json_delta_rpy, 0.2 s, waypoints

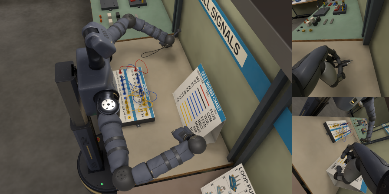R 387 -391 291, 24 12 -96, -40 92 1, 13, tips 18 27 107, 18 67 107, 7 43 74, -10 40 66, -22 39 60. L 593 546 71, 41 19 -89, 43 -90 0, 0, tips 17 -35 106, 20 -55 107, 7 -44 63, -10 -41 57, -21 -41 51. Base. Camera 96 -918 1385, 13 60 -79, 98 -20 1

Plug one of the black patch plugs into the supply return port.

{"right": {"position": {"x": 0.2, "y": -0.5, "z": 0.0}, "thumb": {"thumb_x": 0.0, "thumb_y": 0.2, "thumb_z": 0.0}, "index": {"index_x": -0.2, "index_y": 0.6, "index_z": 0.0}, "middle": {"middle_x": 0.0, "middle_y": 0.0, "middle_z": 0.1}, "ring": {"ring_x": 0.0, "ring_y": 0.0, "ring_z": 0.1}, "little": {"little_x": 0.2, "little_y": 0.0, "little_z": 0.1}}, "left": {"position": {"x": -27.2, "y": -23.6, "z": 48.3}, "rotation": {"roll": -4.3, "pitch": 3.9, "yaw": 3.8}, "thumb": {"thumb_x": 1.0, "thumb_y": -13.1, "thumb_z": -7.5}, "index": {"index_x": 2.0, "index_y": 12.5, "index_z": -8.5}, "middle": {"middle_x": 0.0, "middle_y": -0.9, "middle_z": -1.0}, "ring": {"ring_x": 0.0, "ring_y": -1.5, "ring_z": -0.9}, "little": {"little_x": 0.6, "little_y": 0.7, "little_z": 0.7}}}
